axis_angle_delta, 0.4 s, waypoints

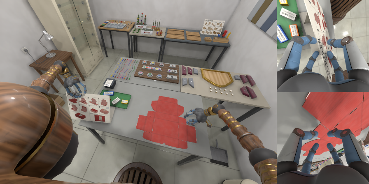R 716 -249 70, -7 51 -86, -11 85 51, 50, tips 0 -35 179, 35 0 179, 0 35 179, -35 0 179. L 488 755 260, -21 -45 -87, -64 -61 47, 50, tips 0 34 179, 41 0 179, 0 -35 179, -35 0 179. Base. Camera 110 31 1029, 60 23 -77, 36 -93 0

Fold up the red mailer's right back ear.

right position: 0.0 0.0 0.0; rotation: -0.03 -0.34 -0.94 0.3; gripper: 5.0; thumb: 0.0 0.0 -0.1; index: 0.0 0.0 0.0; middle: 0.0 0.0 0.0; ring: 0.0 0.0 0.0
left position: 1.1 2.6 5.0; rotation: -0.66 0.69 0.29 0.3; gripper: 5.1; thumb: 0.0 0.0 0.0; index: -0.4 0.1 0.0; middle: 0.0 -0.1 0.0; ring: 0.0 0.0 0.0
base: -0.1 0.1 0.0
